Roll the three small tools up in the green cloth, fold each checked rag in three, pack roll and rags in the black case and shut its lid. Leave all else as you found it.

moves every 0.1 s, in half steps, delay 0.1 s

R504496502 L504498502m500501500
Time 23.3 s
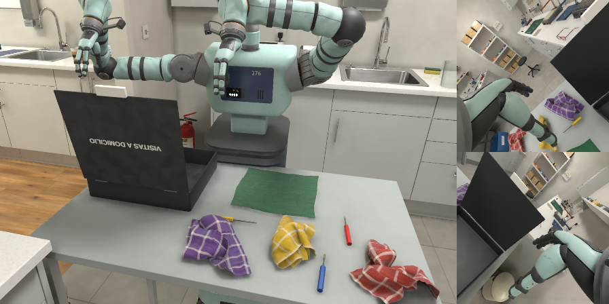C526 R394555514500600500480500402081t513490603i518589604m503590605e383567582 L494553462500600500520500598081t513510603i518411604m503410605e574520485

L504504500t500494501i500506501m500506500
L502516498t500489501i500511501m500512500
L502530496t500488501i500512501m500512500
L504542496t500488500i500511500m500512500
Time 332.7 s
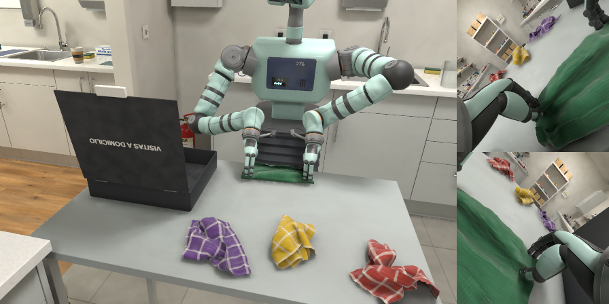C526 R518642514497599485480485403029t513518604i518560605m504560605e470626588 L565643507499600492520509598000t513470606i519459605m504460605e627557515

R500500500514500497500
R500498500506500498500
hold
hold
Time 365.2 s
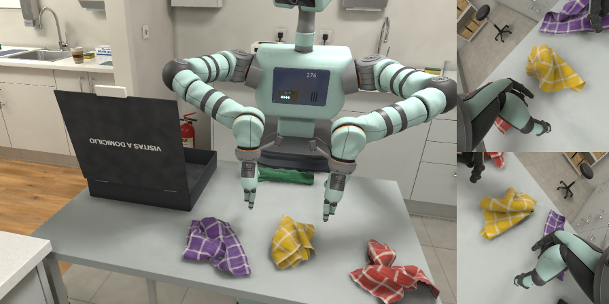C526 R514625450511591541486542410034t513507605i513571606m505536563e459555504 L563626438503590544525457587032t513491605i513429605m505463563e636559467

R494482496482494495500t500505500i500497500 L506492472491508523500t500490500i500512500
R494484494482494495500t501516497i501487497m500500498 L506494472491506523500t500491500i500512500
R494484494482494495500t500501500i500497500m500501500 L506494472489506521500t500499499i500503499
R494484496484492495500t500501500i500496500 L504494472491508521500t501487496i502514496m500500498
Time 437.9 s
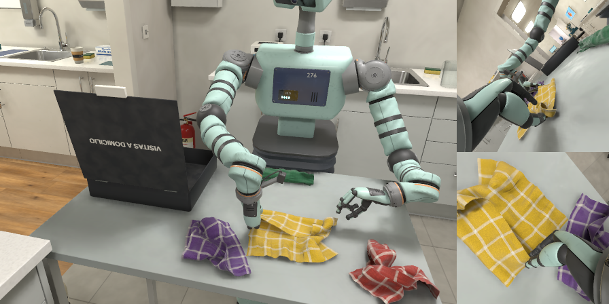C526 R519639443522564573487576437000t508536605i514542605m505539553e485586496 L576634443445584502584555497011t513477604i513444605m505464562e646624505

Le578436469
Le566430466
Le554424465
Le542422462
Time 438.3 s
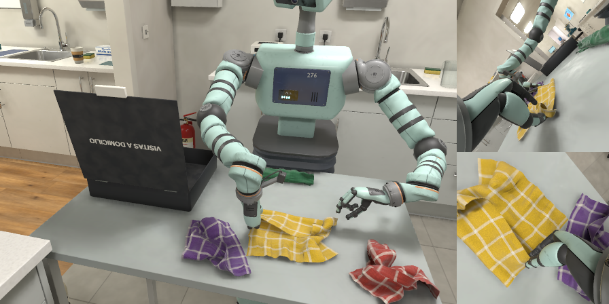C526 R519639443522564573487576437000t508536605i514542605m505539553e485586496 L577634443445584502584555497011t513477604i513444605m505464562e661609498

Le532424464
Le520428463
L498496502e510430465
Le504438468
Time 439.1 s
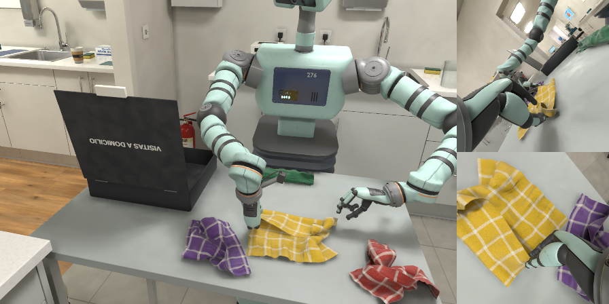C526 R519639443522564573487576437000t508536605i514542605m505539553e485586496 L577634443445584501584555497011t513477604i513444605m505464562e668587489

hold
hold
R500490504496500500500 L500496502502496496500
R502480506492500502500 L500492502504492494500e504498500
R506472508490500501500 L500488504506490494500e506498502
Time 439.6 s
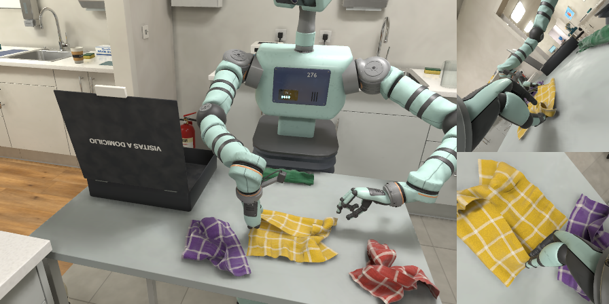C526 R519638443522566572486575435000t508536605i514542605m505539553e483586497 L577634443447585501585553499011t513477604i513444605m505464562e668586489

R505466510486500503500 L502486502508486492500e508492502
R507456510482500503500 L504484500511482489500e508482502
R511450511480500503500 L504482502513478487500e508474498
R511446513480500505500 L502482502513478485500e506464494
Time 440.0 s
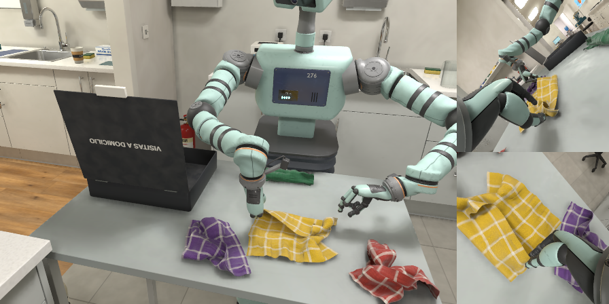C526 R521631445520575563485566426000t508536605i514542605m505539553e475584499 L578632442453588502587547514011t513477604i513444605m505464562e671582490

R511448513480500505500 L502482500513478485500
R511448511478500505500 L502480500513478487500
R511450513478500505500 L504482500515478487500
R511448513480500503500 L502482500515476487500
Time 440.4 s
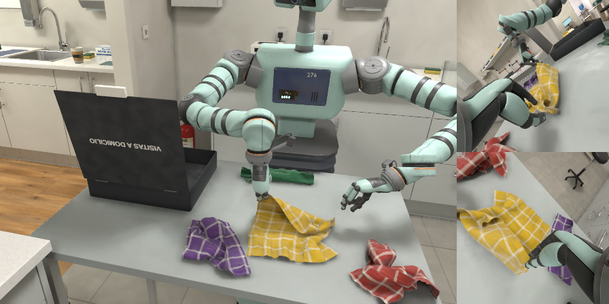C526 R523620446517586549482551416000t508536605i514542605m505539553e469579500 L579628442462592504588535533011t513477604i513444605m505464562e671570487

R511444511480500503500e490482499 L500480500515478489500
R514440507480500505500e498478496 L500480500516480495500
R516438505482500507500 L498482498518480499500
R516436503484498507500 L496482498520480501500
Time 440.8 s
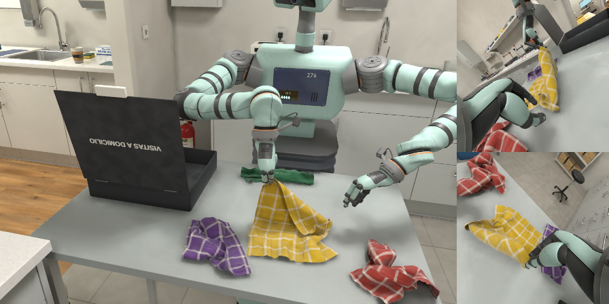C526 R526608447514593534481537409000t508536605i514542605m505539553e467573500 L579625442466594510582524552011t513477604i513444605m505464562e669558485

R516436503484498507500 L496484498520482503500
R516434503484500507500 L496484498520482503500
R518434503484500505500 L496482500520480503500
R516436505484500505500e515466491 L494482500520480503500
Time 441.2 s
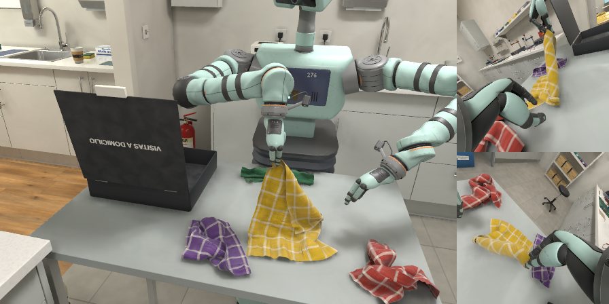C526 R530594447508597522480523405000t508536605i514542605m505539553e469563498 L579622441462590519573517566011t513477604i513444605m505464562e667553484

R516436505484500507500 L494482500520482503500
R516434503484498507500 L496482498518482503500
R516436503484498505500 L496484498518480503500
R514444505484500505500 L496486500516482503500
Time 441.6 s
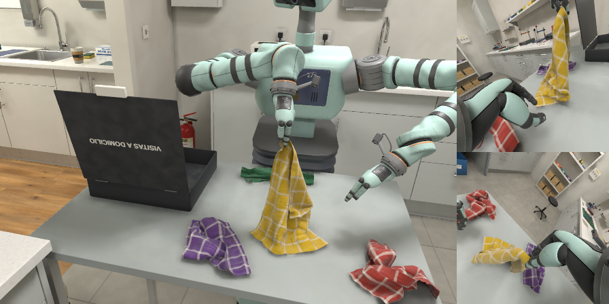C526 R534580447503599510480510403000t508536605i514542605m505539553e472553497 L578618440456586526561508578011t513477604i513444605m505464562e665548483

R510454505488500505500 L496486500514488503500
R508466502492500504500 L496488502510490501500
R506476502494500502500 L498492502506492500500
R502486504
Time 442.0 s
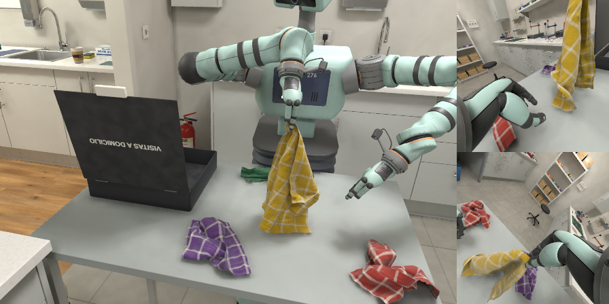C526 R536572447500600501479501402000t508536605i514542605m505539553e474547496 L577616440452582530553501585011t513477604i513444605m505464562e664545483

R498494504498500500500 L498496502
R498496502 L498496502500500500500
hold
hold
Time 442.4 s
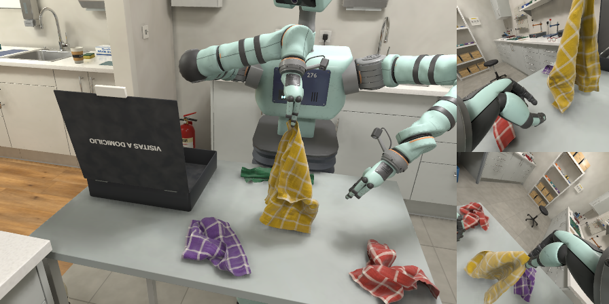C526 R537571447500600500479500402000t508536605i514542605m505539553e474547497 L577616440451582530553500585011t513477604i513444605m505464562e664545483

hold
hold
hold
hold
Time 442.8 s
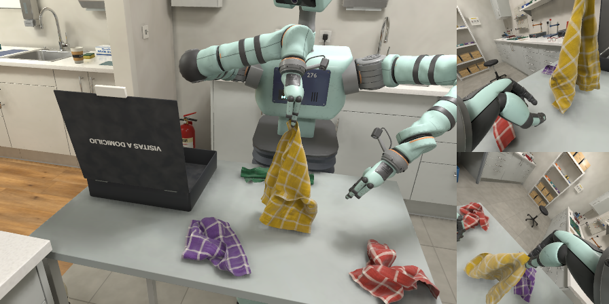C526 R537571447500600500479500402000t508536605i514542605m505539553e474547497 L577616440451582530553500585011t513477604i513444605m505464562e664545483

hold
hold
hold
hold
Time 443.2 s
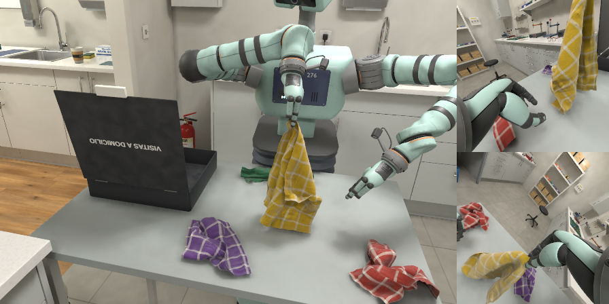C526 R537571447500600500479500402000t508536605i514542605m505539553e474547497 L577616440451582530553500585011t513477604i513444605m505464562e664545483

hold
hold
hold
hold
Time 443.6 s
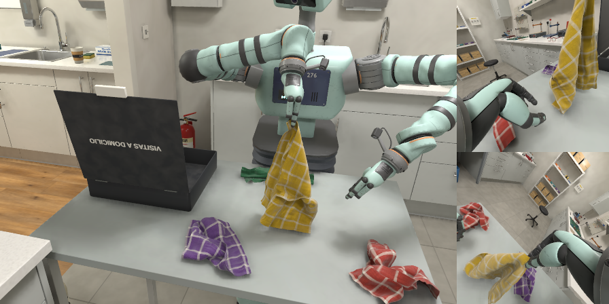C526 R537571447500600500479500402000t508536605i514542605m505539553e474547497 L577616440451582530553500585011t513477604i513444605m505464562e664545483

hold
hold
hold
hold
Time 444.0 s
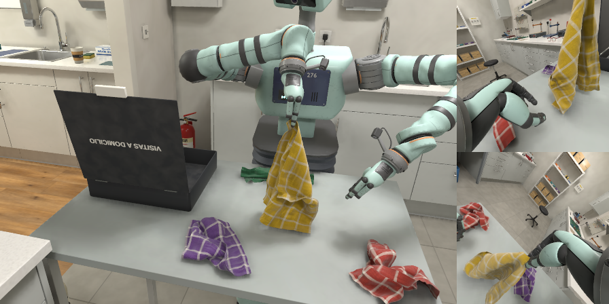C526 R537571447500600500479500402000t508536605i514542605m505539553e474547497 L577616440451582530553500585011t513477604i513444605m505464562e664545483

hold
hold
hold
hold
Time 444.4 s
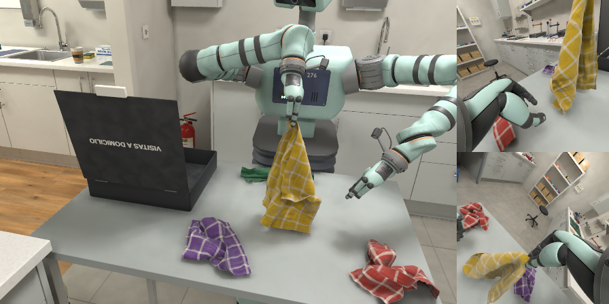C526 R537571447500600500479500402000t508536605i514542605m505539553e474547497 L577616440451582530553500585011t513477604i513444605m505464562e664545483

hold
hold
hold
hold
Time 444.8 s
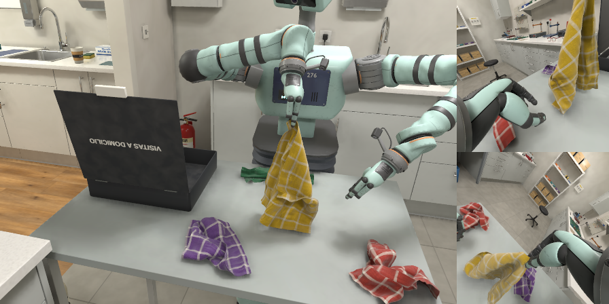C526 R537571447500600500479500402000t508536605i514542605m505539553e474547497 L577616440451582530553500585011t513477604i513444605m505464562e664545483

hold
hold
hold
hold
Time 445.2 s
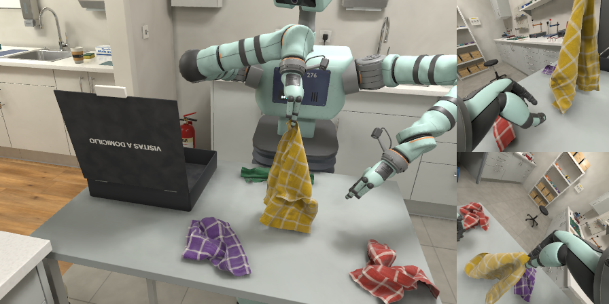C526 R537571447500600500479500402000t508536605i514542605m505539553e474547497 L577616440451582530553500585011t513477604i513444605m505464562e664545483

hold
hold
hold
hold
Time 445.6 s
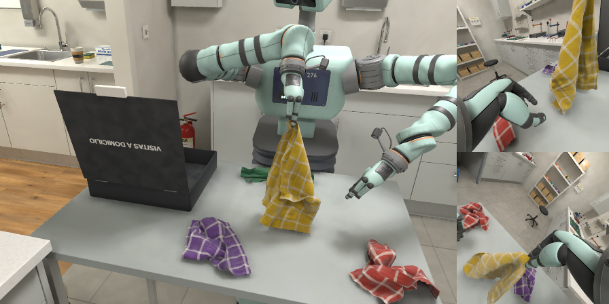C526 R537571447500600500479500402000t508536605i514542605m505539553e474547497 L577616440451582530553500585011t513477604i513444605m505464562e664545483

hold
R500496504500494500500
R500494506500488500500e498518498
R498492508500484500500
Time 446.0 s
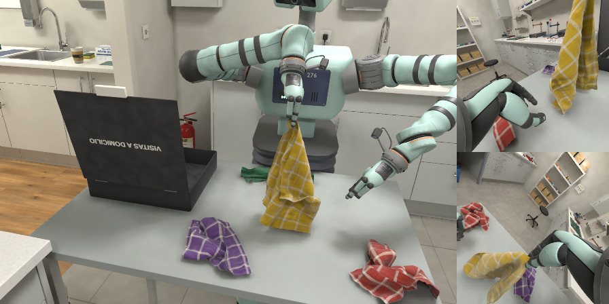C526 R537571447500600500483500402000t508536605i514542605m505539553e474549496 L577616440451582530553500585011t513477604i513444605m505464562e664545483

R498490508498478500500
R499488510498472500500
R501486512500468500500t506517495
R499486510500466500500e494532500
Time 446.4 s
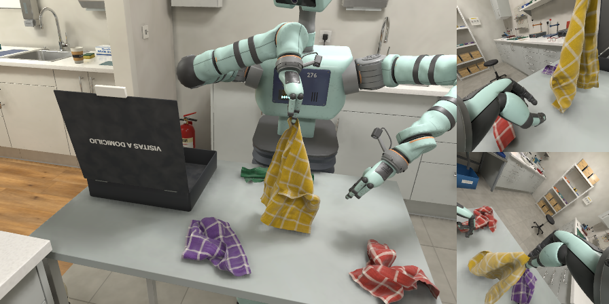C526 R537569448499600499501499400000t508536605i515541605m505539553e471553497 L577616440451582530553500585011t513477604i513444605m505464562e664545483

R499486510500466500500e496534500
R501486512500464500500
R501486512500464498500
R501486512500466500500
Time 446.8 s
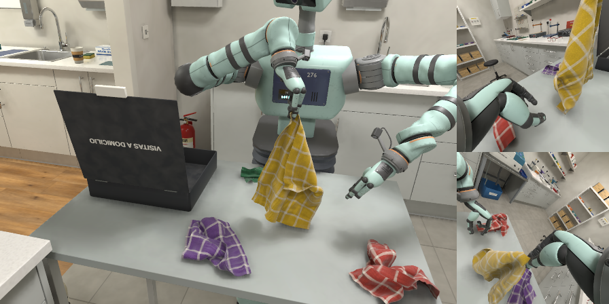C526 R537566450500600499528500404000t507536605i515541605m505539553e470559497 L577616440451582530553500585011t513477604i513444605m505464562e664545483

R501486510500466500500
R499486510500466500500
R499486512500466500500
R501486512500464500500e510520495
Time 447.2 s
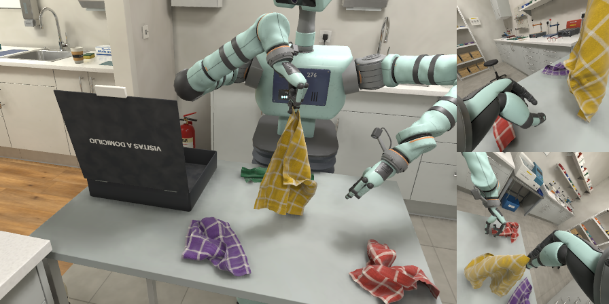C526 R538564452500600499553499415000t507536605i515540605m505539553e470562497 L577616440451582530553500585011t513477604i513444605m505464562e664545483

R501486510500464500500
R501488510500466500500
R499488510500466500500
R499490510500466500500
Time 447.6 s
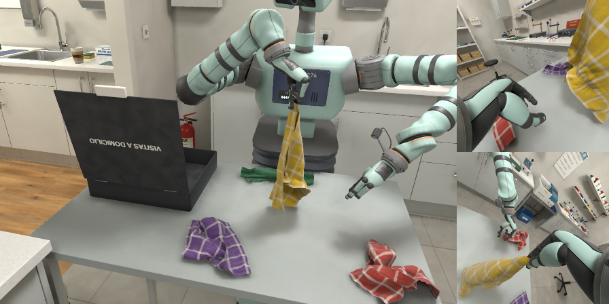C526 R538561454500600499574500433000t506536605i515540605m505539553e471564497 L577616440451582530553500585011t513477604i513444605m505464562e664545483

R499494510500466500500
R500496508500466500500
R500496508502466500500e518510493
R502494508500466500500
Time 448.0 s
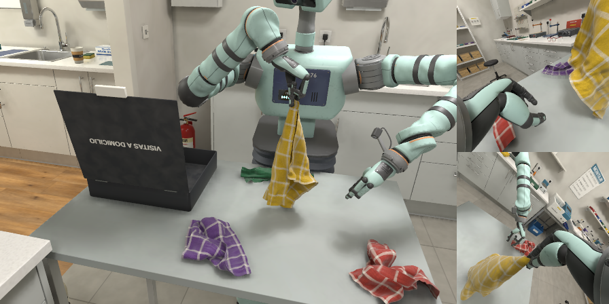C526 R538561455500600500589500455000t506537605i515540605m505539553e474566496 L577616440451582530553500585011t513477604i513444605m505464562e664545483

R502496508500464500500
R501496510500464500500
R499496510500466500500
R500496508500466500500
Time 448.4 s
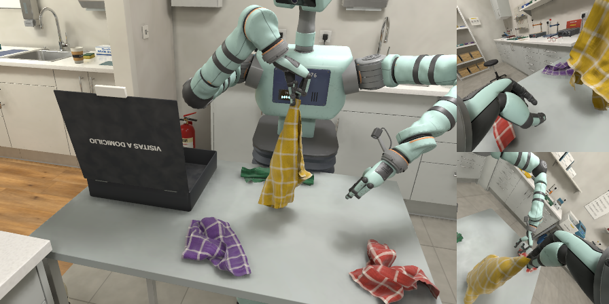C526 R539560456500600500598500481000t506537604i515539604m505539553e477566494 L577616440451582530553500585011t513477604i513444605m505464562e664545483

R500496508500466500500
R500494508500466500500
R500494508500466500500
R500496508500466502500
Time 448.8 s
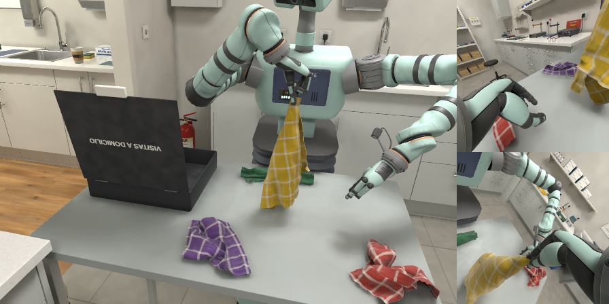C526 R539560458500600500600500508000t505537604i515539604m505539553e479563493 L577616440451582530553500585011t513477604i513444605m505464562e664545483

R502496508500466502500
R502496508500470500500
R500496508500476500500
R498496506500482500500
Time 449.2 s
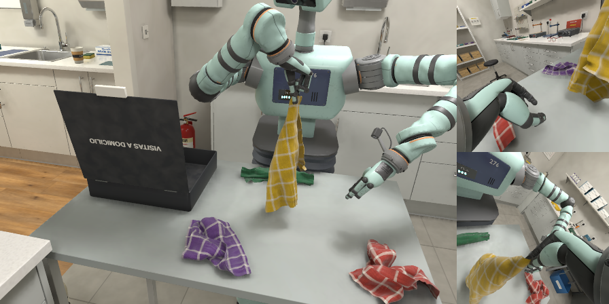C526 R539560459500600500595500532000t505537604i515539604m505539553e482559493 L577616440451582530553500585011t513477604i513444605m505464562e664545483

R498498504500488500500
R498498504498494500500
R498496504
R498496504500500500500
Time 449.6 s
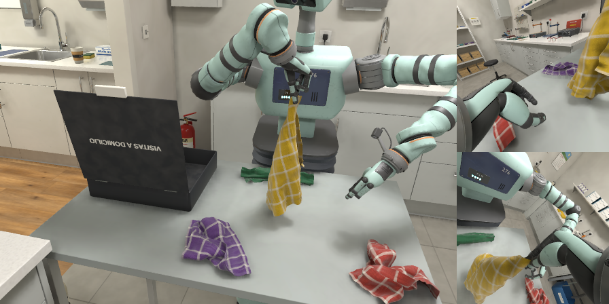C526 R539560459500600499592500539000t505537604i515539604m505539553e482559492 L577616440451582530553500585011t513477604i513444605m505464562e664545483

hold
hold
hold
hold
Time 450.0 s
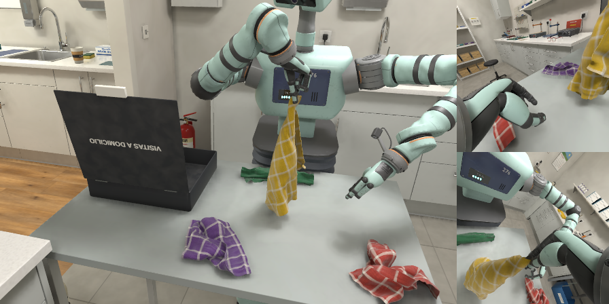C526 R539560459500600500592500539000t505537604i515539604m505539553e482559492 L577616440451582530553500585011t513477604i513444605m505464562e664545483

hold
hold
hold
hold
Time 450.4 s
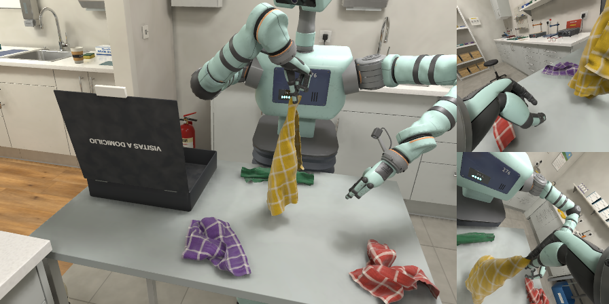C526 R539560459500600500592500539000t505537604i515539604m505539553e482559492 L577616440451582530553500585011t513477604i513444605m505464562e664545483

hold
hold
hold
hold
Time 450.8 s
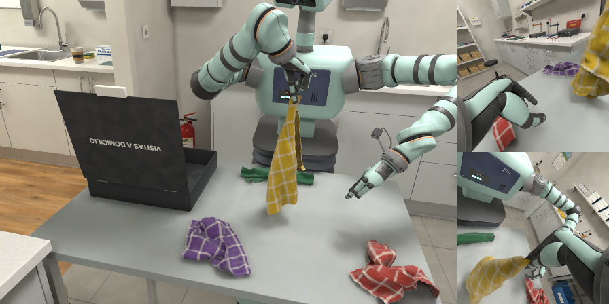C526 R539560459500600500592500539000t505537604i515539604m505539553e482559492 L577616440451582530553500585011t513477604i513444605m505464562e664545483

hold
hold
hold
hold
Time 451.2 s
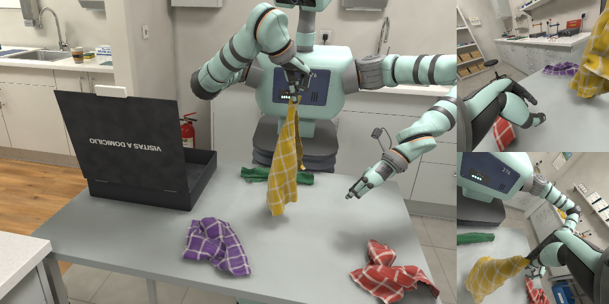C526 R539560459500600500592500539000t505537604i515539604m505539553e482559492 L577616440451582530553500585011t513477604i513444605m505464562e664545483

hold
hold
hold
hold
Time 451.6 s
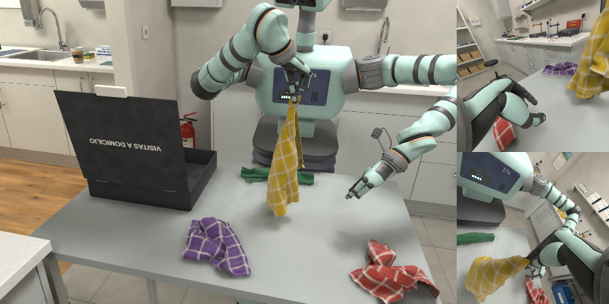C526 R539560459500600500592500539000t505537604i515539604m505539553e482559492 L577616440451582530553500585011t513477604i513444605m505464562e664545483

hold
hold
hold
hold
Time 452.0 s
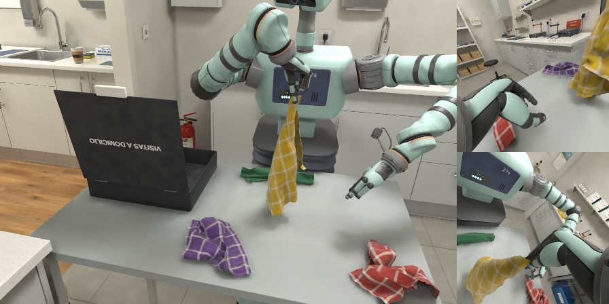C526 R539560459500600500592500539000t505537604i515539604m505539553e482559492 L577616440451582530553500585011t513477604i513444605m505464562e664545483

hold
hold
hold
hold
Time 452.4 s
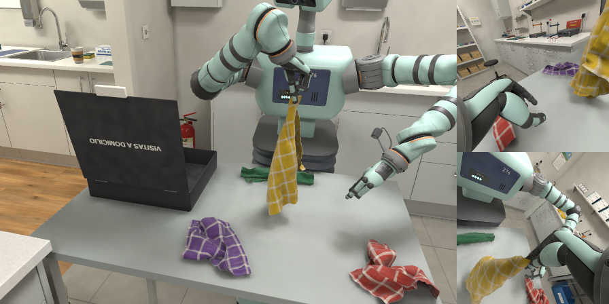C526 R539560459500600500592500539000t505537604i515539604m505539553e482559492 L577616440451582530553500585011t513477604i513444605m505464562e664545483

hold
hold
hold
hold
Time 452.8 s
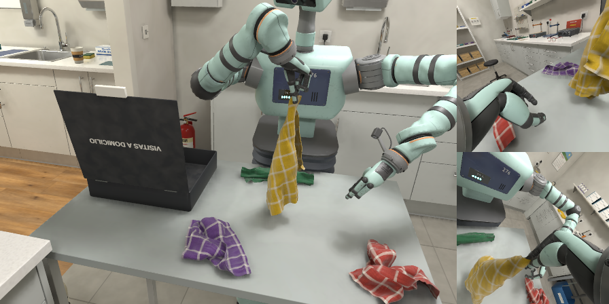C526 R539560459500600500592500539000t505537604i515539604m505539553e482559492 L577616440451582530553500585011t513477604i513444605m505464562e664545483

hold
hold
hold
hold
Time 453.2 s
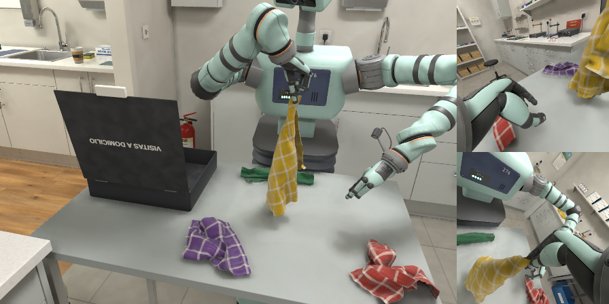C526 R539560459500600500592500539000t505537604i515539604m505539553e482559492 L577616440451582530553500585011t513477604i513444605m505464562e664545483

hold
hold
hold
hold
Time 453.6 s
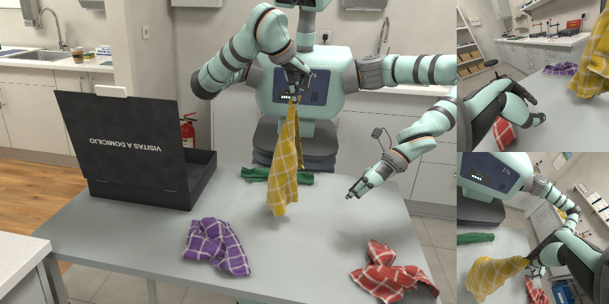C526 R539560459500600500592500539000t505537604i515539604m505539553e482559492 L577616440451582530553500585011t513477604i513444605m505464562e664545483

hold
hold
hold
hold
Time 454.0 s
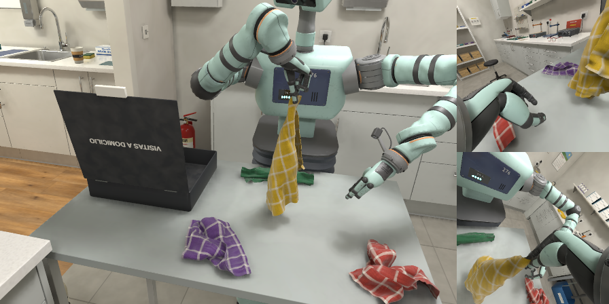C526 R539560459500600500592500539000t505537604i515539604m505539553e482559492 L577616440451582530553500585011t513477604i513444605m505464562e664545483

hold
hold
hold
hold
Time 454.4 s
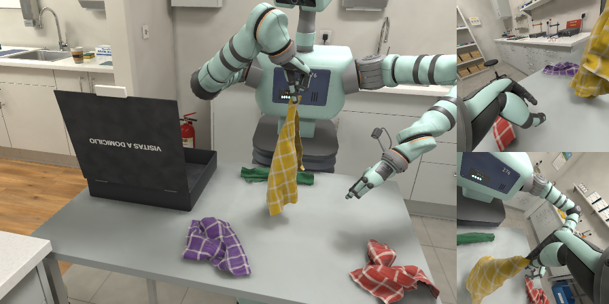C526 R539560459500600500592500539000t505537604i515539604m505539553e482559492 L577616440451582530553500585011t513477604i513444605m505464562e664545483

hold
L492494502502504502500
L486492499504508504500
L482488497506510506500
L476484495508512508500
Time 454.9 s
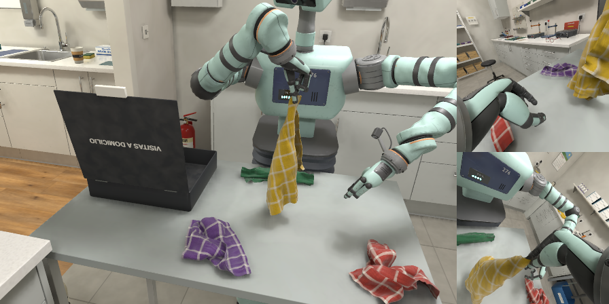C526 R539560459500600500592500539000t505537604i515539604m505539553e482559492 L575615439451580534556499583011t513477604i513444605m505464562e665550482

L468482492509516511500
L465478490511520513500
L463476490511522515500e471558478
L463478490511522515500e465560478
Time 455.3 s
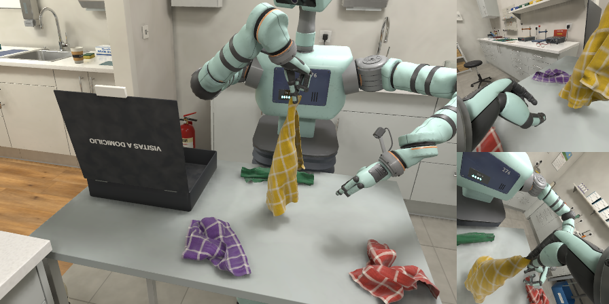C526 R539560459500600500592500539000t505537604i515539604m505539553e482559492 L569611437450573547567498574011t513477604i513444605m505464562e660561478

L462478494511520515500e459554478
L460478498513520513500e451548477
L460478504513522511500e445542479
L457478509512524509500e441536480
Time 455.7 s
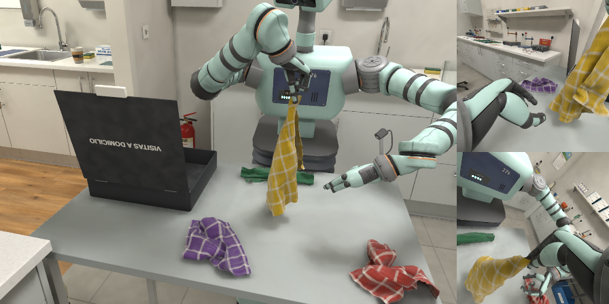C526 R539560459500600500592500539000t505537604i515539604m505539553e482559492 L560607436452562562579499562011t513477604i513444605m505464562e650571473

L457478513514522509500e437534480
L457480513514522509500e435532484
L463482510512520507500e435530488
L469484508510516505500e442526495
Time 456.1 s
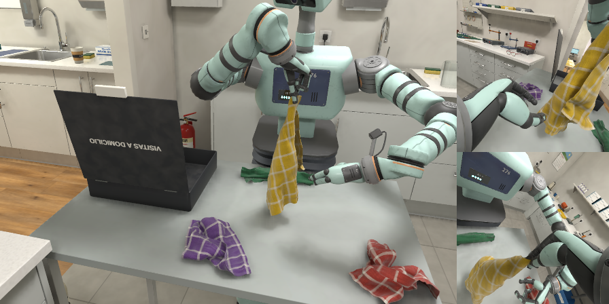C526 R539560459500600500592500539000t505537604i515539604m505539553e482559492 L551602438460552576588499547011t513477604i513444605m505464562e637578470

L477486509508512504500e454518497
L485490509504508504500e466514498
L492494508502504502500
L498496504
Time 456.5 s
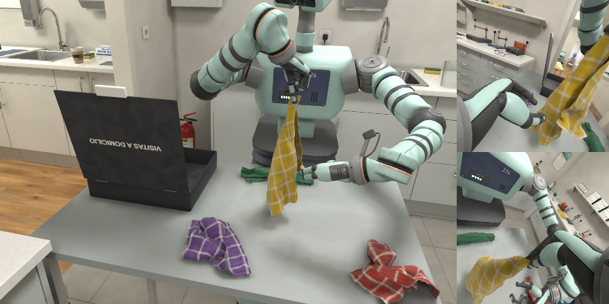C526 R539559459500600500592500539000t505537604i515539604m505539553e482559492 L547600440465547581592500539011t513477604i513444605m505464562e630581469

hold
hold
hold
hold
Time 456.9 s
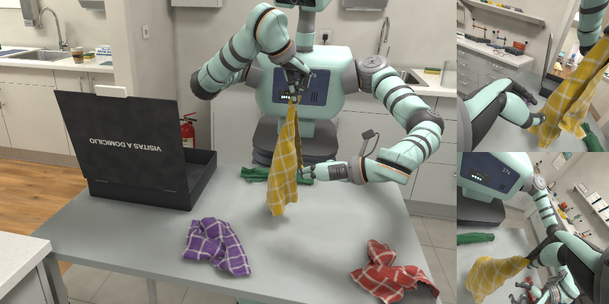C526 R539560459500600500592500539000t505537604i515539604m505539553e482559492 L547600439465547581592500539011t513477604i513444605m505464562e630581469

L500496506500502498500
L500496508500504494500e488502499
L499496510500506492500e484502497
L501496514499508488500e484498497
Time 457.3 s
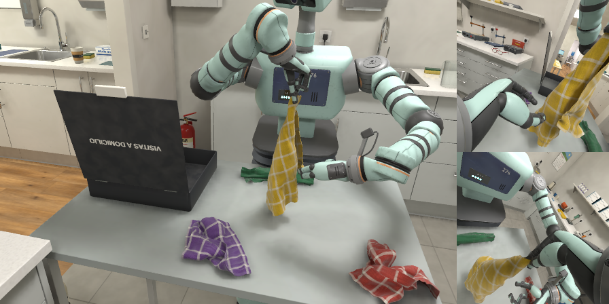C526 R539560459500600500592500539000t505537604i515539604m505539553e482559492 L547600441469548582593496537011t513477604i513444605m505464562e629581469

L501496516499510486500e480494497
L499496518501512484500e474494496
L499494520501514482500e470496496
L499496520501512482500e470496496
